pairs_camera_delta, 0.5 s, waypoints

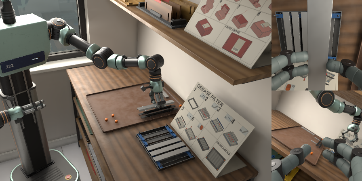R -459 67 1222, 77 -32 56, 56 -9 -82, 18, tips 0 -18 146, 12 17 147, -12 17 147. L 107 83 1301, 6 93 36, -37 -32 87, 23, tips 0 22 129, 12 -19 130, -12 -19 130. Base. Camera 974, 2 -85 -53

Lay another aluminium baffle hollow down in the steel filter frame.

R: position x=-1 y=-3 z=+3 rotation rx=-0.1 ry=+0.0 rz=-0.1 thumb thumb_x=+0 thumb_y=+1 thumb_z=+0 index index_x=+0 index_y=+0 index_z=+0 middle middle_x=+0 middle_y=+0 middle_z=+0 | L: position x=-1 y=-3 z=+2 rotation rx=-0.1 ry=-0.1 rz=-0.2 grip=-15 thumb thumb_x=+0 thumb_y=-6 thumb_z=-2 index index_x=+0 index_y=+5 index_z=-2 middle middle_x=+0 middle_y=+6 middle_z=-2 | base forward=+42 left=-9 turn_left=+0.2
